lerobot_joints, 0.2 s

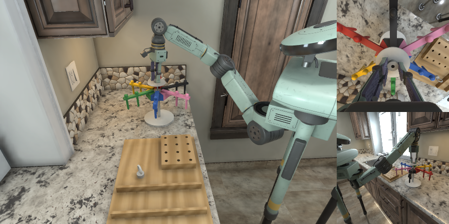R joints 33 121 -70 61 113 -115 158, 766 54 250, 5 8 -100, -89 45 -1, 26. Torso joints 602. Base. Camera 146 832 654, 49 -70 -52, -82 -57 -2
{"j1.pos": 32.7, "j2.pos": 120.8, "j3.pos": -69.7, "j4.pos": 61.2, "j5.pos": 112.7, "j6.pos": -115.2, "j7.pos": 157.8, "grip.pos": 21, "t1.pos": 602.0, "forward.pos": 0.0, "left.pos": 0.0, "turn_left.pos": 0.0}

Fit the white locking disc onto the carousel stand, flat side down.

{"j1.pos": 32.7, "j2.pos": 120.7, "j3.pos": -69.8, "j4.pos": 61.2, "j5.pos": 112.6, "j6.pos": -115.5, "j7.pos": 157.6, "grip.pos": 17, "t1.pos": 602.0, "forward.pos": 0.0, "left.pos": 0.0, "turn_left.pos": 0.0}
